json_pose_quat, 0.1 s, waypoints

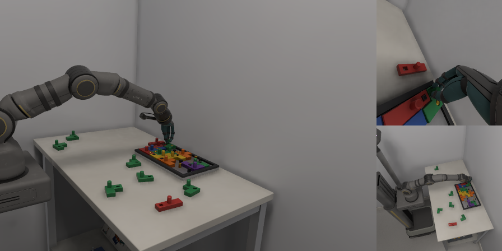R 694 20 45, 7 1 -100, 90 43 7, 6, tips 12 31 105, 20 49 106, 5 50 105. Base. Camera -58 -972 435, 64 73 -25, 76 -64 7
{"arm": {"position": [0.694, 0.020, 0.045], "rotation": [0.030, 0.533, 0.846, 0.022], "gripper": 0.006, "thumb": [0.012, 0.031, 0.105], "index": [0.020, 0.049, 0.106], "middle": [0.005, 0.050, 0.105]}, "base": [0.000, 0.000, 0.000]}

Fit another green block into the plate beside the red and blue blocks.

{"arm": {"position": [0.694, 0.020, 0.042], "rotation": [0.033, 0.531, 0.846, 0.023], "gripper": 0.000, "thumb": [0.011, 0.037, 0.103], "index": [0.019, 0.046, 0.105], "middle": [0.005, 0.047, 0.104]}, "base": [0.000, 0.001, 0.000]}
